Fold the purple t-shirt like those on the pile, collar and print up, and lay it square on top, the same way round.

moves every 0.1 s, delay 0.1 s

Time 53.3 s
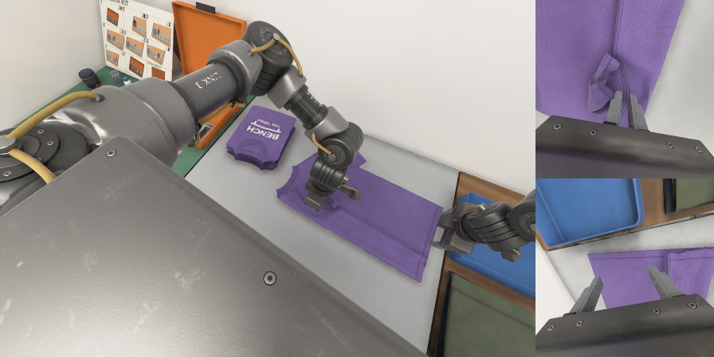C559 R621662306517594529454534418081e640562244 L540674331504600507442508419012e498571357

L500510500
L500507500
L499504500
hold
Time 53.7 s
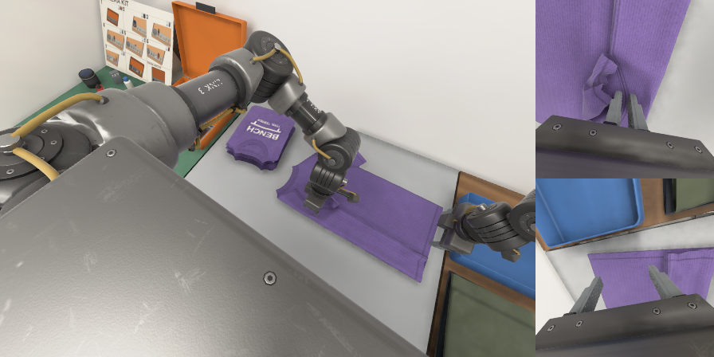C559 R621662306517594529454534418081e640562244 L540678331504600506442507419012e498573356

hold
L504501507500500500540
L508500513500500500540
L510499516500500500540
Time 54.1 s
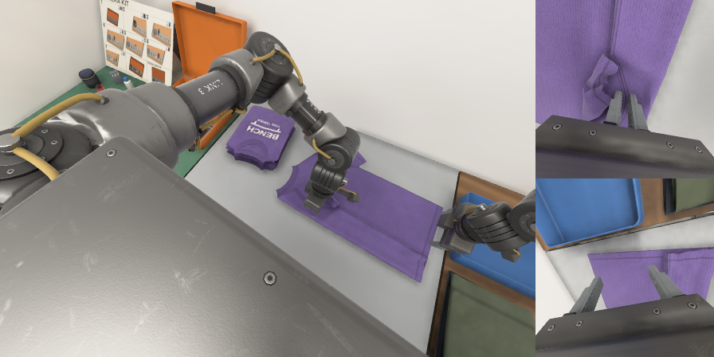C559 R621662306517594530454534418081e640562244 L542678333504600506442507419023e498572356

L510499514501500500540
L509499512501500500540
L508500511500500500540
L507500511500500500540
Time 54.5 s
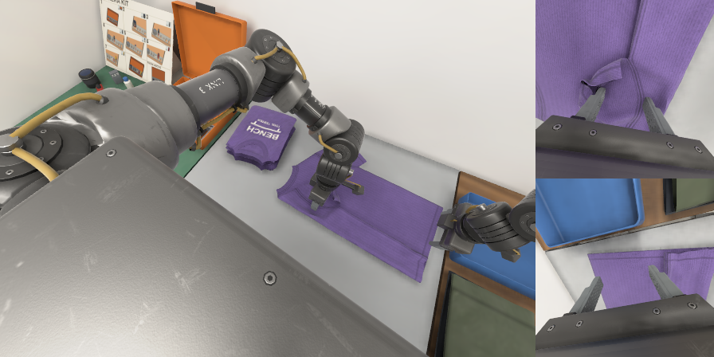C559 R621662306517594529454534418081e640562244 L545677338503600507442507419080e499571356

L507500510500500499529
hold
hold
hold
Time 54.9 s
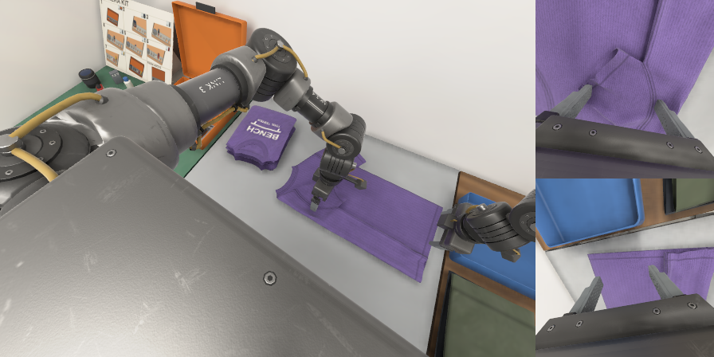C559 R621662306517594529454534418081e640562244 L547677341504600506442507419109e499571356

L500501500501500500500
hold
hold
hold
R504500505499500501500 L500494501
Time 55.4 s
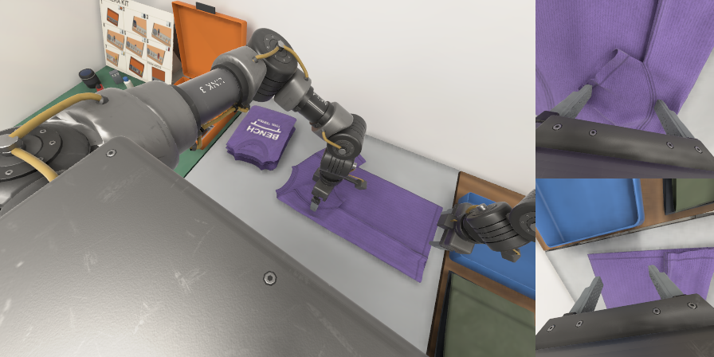C559 R621662306517594529454534418081e640562244 L547677341503600506442507419109e499571356

R508500510497501503500 L501486501
R510500513496501503500 L504475505
R509501513496501503500 L507468511
R509501513496501503500 L512473523498497498500
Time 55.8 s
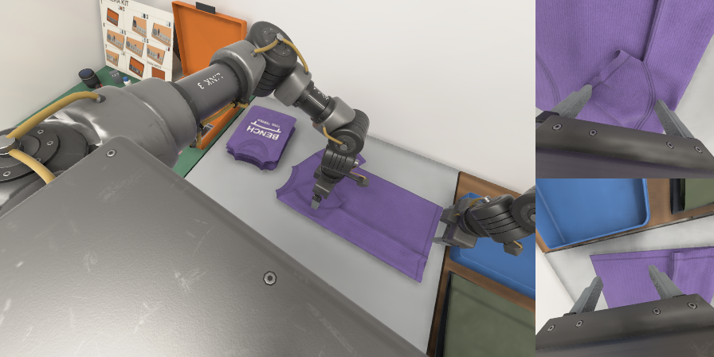C559 R624662310514596526452529417081e638561247 L548670342504600507442508419109e499565357

R510500512496502503500 L517484532496495497500
R509500513496501502500 L520491538494493496500
R510501513496501502500 L521492539494493496500
R510501512496501502500 L520492538494494495500
